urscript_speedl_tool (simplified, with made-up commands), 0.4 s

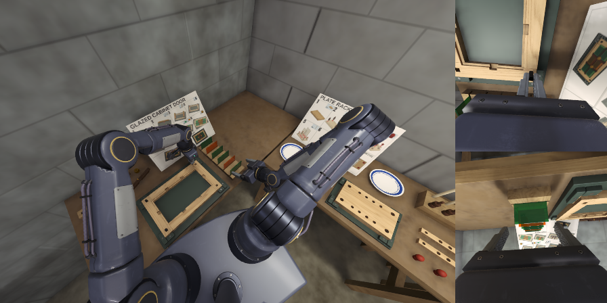R 70 683 391, -58 57 58, -71 0 -71, 98. L -199 701 441, 0 100 0, -71 0 71, 9. Base. Camera 768, 0 81 58, 100 0 0

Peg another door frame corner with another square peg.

right: speedl(in_tool([0.000, 0.000, 0.000, 0.00, 0.00, 0.00]), a=5)
right: rq_move(28)
left: speedl(in_tool([-0.032, -0.012, 0.012, 0.00, 0.00, 0.00]), a=5)
left: rq_move(255)
set_base([0.000, 0.000, 0.000])
